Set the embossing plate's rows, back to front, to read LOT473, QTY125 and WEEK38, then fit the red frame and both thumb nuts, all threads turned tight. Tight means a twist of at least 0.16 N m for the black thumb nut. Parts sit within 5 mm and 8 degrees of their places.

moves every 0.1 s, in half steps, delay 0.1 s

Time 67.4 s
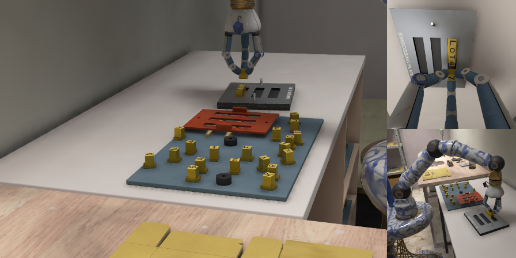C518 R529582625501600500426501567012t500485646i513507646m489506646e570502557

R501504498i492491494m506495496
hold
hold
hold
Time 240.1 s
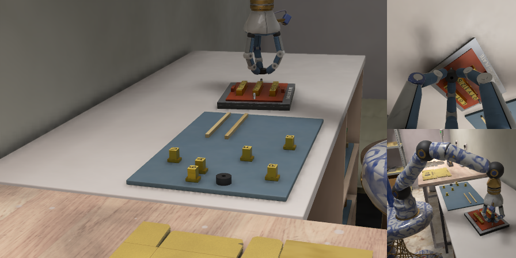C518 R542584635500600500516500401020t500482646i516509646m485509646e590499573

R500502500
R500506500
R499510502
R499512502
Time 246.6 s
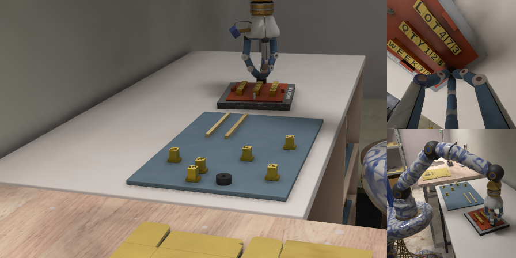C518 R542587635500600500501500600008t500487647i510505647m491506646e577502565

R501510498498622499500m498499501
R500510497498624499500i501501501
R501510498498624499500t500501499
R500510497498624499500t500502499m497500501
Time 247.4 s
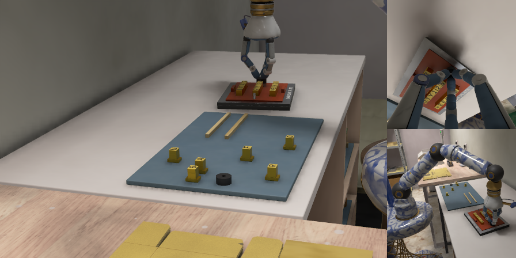C518 R542587635500600500598500481007t500487647i510504646m490505646e568506560

R500508500498588499500i501503502
R500508500498554499500i502503502m497501502
R500508500500526500500t500503498
R501508498500508500500t500504498
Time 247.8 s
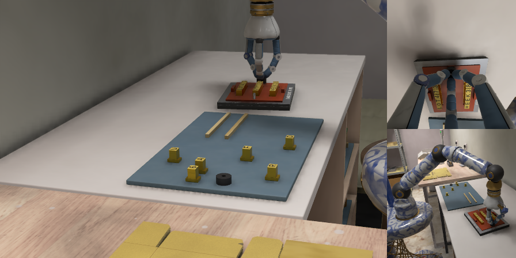C518 R541587635500600500568500426007t500487647i509505646m490505646e564509558

Ri503503502
hold
R501508498500492500500i503504502m497502502
R500498500500450500500
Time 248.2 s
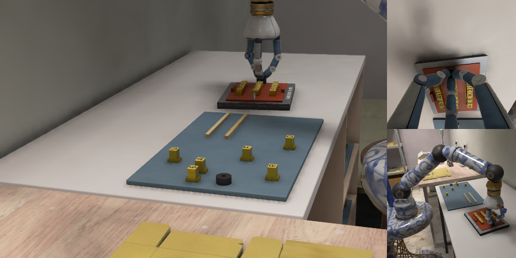C518 R541587635500600500565500424007t500487647i509505646m490505646e564508558

R500490500498404499500
R500490500500378500500
R501494498500374500500t500499500i500499499m501500499
R500498500500376500500t500498501i499498499m502499499
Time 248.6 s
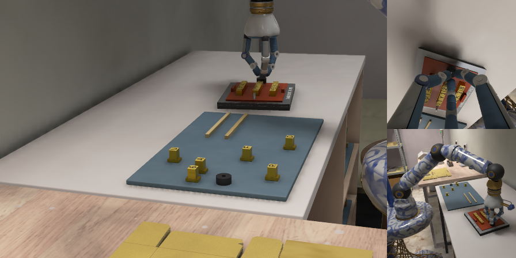C518 R541585635500600500595500470009t500491645i512508648m487507648e568506560

R500500500500374500500t500497501i498498499
R500500500502376501500m502499499
R500500500502376501500
R500500500500374500500
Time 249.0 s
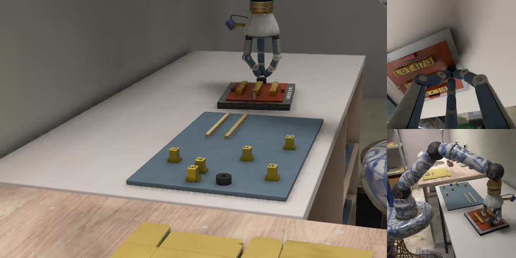C518 R541585635500600500584500555008t500488646i510507647m489506647e573503562

R500500500500374500500
R500500500500376500500
R500500500500378500500
R500502500500376500500
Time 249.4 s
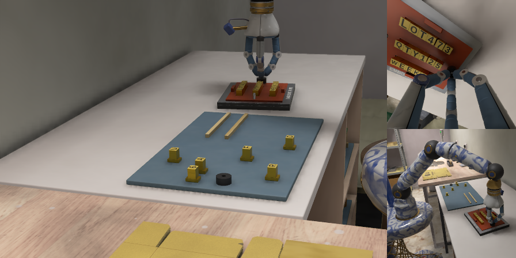C518 R541585635500600500509500600008t500488646i510506647m490506646e577501565

R500502500500376500500
R500500500500374500500e516498513
R500500500500376500500
R500500500500374500500
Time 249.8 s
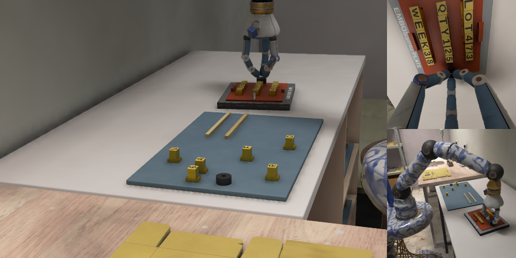C518 R542586635500600500429500570008t500488646i510506647m490506646e582500568

R502500501500376500500
R500500500500374500500
R501500498500376500500
R501500498500374500500
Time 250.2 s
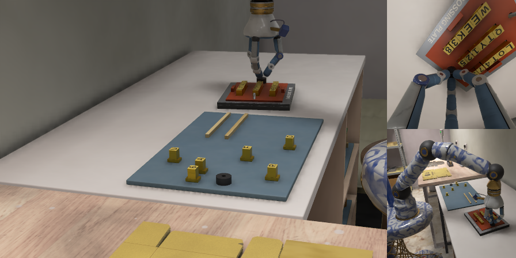C518 R541586635500600500401500488008t500488646i510506647m490506646e586500571

R500500500500374500500
R500502500502376501500
R500500500502376501500
R500500500500374500500
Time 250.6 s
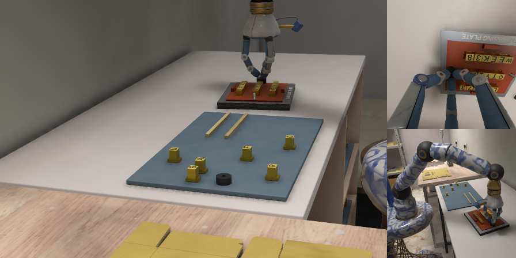C518 R542586635500600500447500415008t500488646i510506647m490506646e590500574

R500500500500376500500
R500502500500376500500
R500500500502384501500
R500500500502426501500
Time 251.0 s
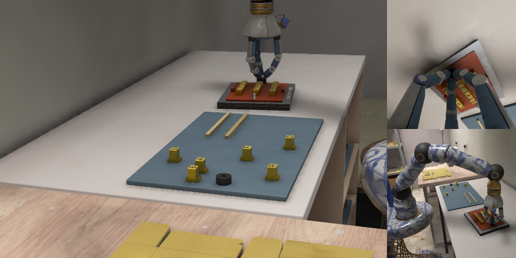C518 R542586635500600500533500406008t500488646i510506647m490506646e594501577

R500500500500470500500
hold
hold
R501506498500550500500
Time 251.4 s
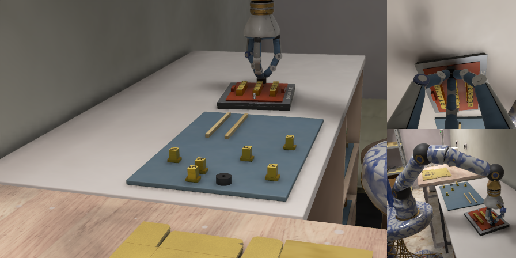C518 R541586635500600500563500422008t500488646i510506647m490506646e596502579

R501512498500598500500
R498512499500620500500
R499510502499622502500
R499510502497622500500
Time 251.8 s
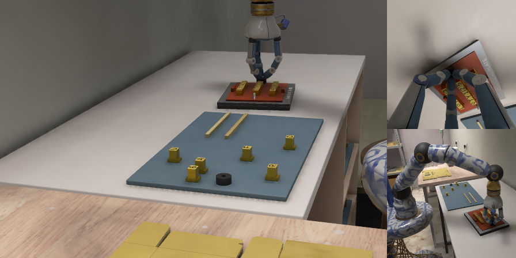C518 R542587635500600500513500401007t500488646i510505646m490506646e593501577

R499510502498624499500t500500501i501500501
R500510500498626499500t500500501
R500510500498624499500i501500501
R500510500498622499500m499500501
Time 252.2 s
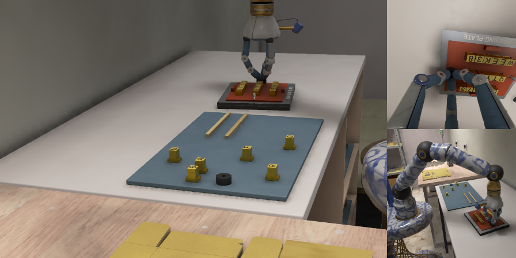C518 R542587635500600500432500427007t500489646i509506646m490506646e589500573

R500510500498624499500
R500510500500624500500
R500512500500624500500i502499501
R500512500498624499500t500498501
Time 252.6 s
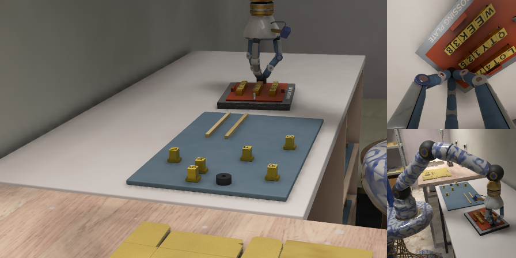C518 R541587635500600500400500505006t500489646i509506646m490506646e585500570

R502512501497624500500
R503512500498624499500
R503512500498622499500
R501512498498624499500
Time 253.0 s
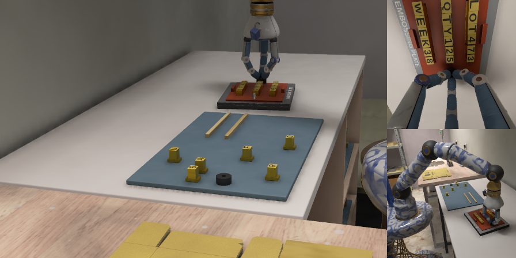C518 R541587635499600500439499580006t500489646i510506647m491506646e581501567

R501512498498624499500t500497501m498499501
R501512498498626499500m497499501
R501512498498626499500
R501512498498624499500
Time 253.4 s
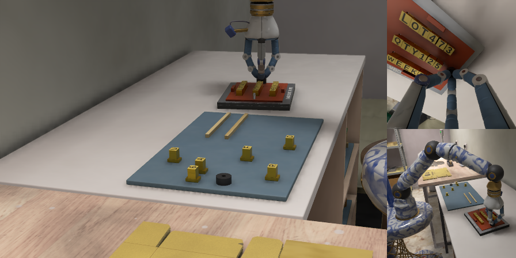C518 R541587635499600500523500597006t500489646i510505647m491506646e576502565

R500512497498622499500m496500501
R500512497498624499500
R500512497498622499500
R500512497498624499500
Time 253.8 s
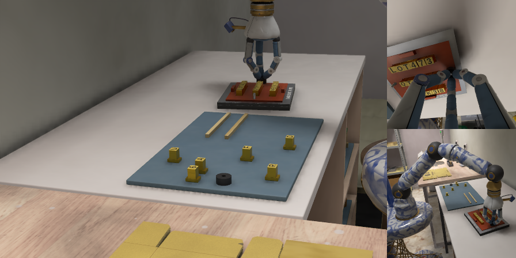C518 R541587635499600500589500545007t500488646i510505646m490505646e572504562

R500512497498622499500t500497502i501501501
R498512499498624499500e469522485
R498512499498618499500m497501502e469524488
R498512499498590499500
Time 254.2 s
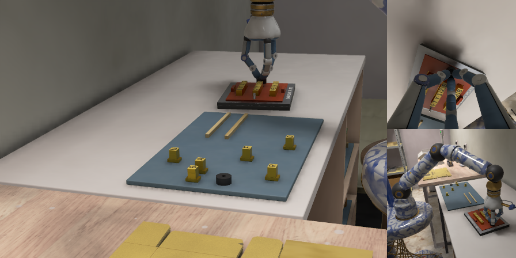C518 R542587635499600500592501460007t500488647i510505646m489505646e567507559

R500512500498554499500i501502501
R500512500500526500500
Rm498502501
hold
